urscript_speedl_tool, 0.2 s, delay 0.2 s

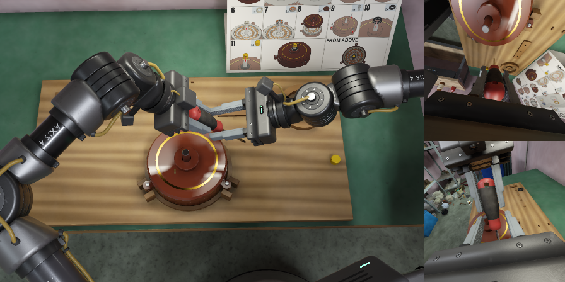R 7 889 390, -92 39 -2, -2 0 100, 46. L -18 866 389, 60 80 1, -2 0 100, 33. Base. Camera 1088, 0 93 37, 100 0 0

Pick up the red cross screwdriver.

speedl(in_tool([-0.021, 0.021, -0.084, 0.00, 0.00, 0.00]), a=5) # right
rq_move(148) # right
speedl(in_tool([-0.008, 0.022, -0.011, -0.04, 0.18, -0.35]), a=5) # left
rq_move(254) # left
set_base([0.000, 0.000, 0.00])
